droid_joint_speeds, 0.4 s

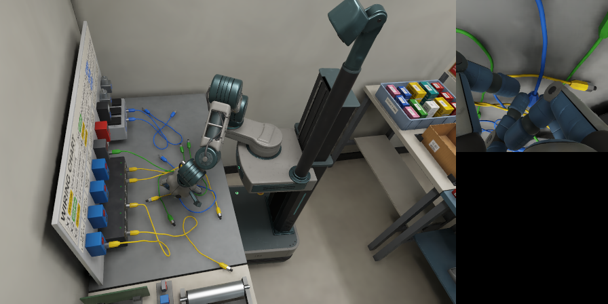R joints 27 -95 31 108 32 51 56, 444 169 864, 22 -34 -91, 95 -15 29, 36, tips 0 -31 128, -24 0 98, 0 23 155, -18 0 154. Torso joints 570. Base. Camera 415 835 1916, -15 -62 -77, -99 12 10

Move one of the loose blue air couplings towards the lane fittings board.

[0.00, -0.13, -0.42, 0.16, -0.04, 0.20, -0.36, 0.87, 0.000, 0.000, 0.000, 0.000, 0.000, 0.000, 0.000, 0.000, 0.000, 0.000, 0.000, 0.000, 0.000, 0.000, 0.000, 0.000]
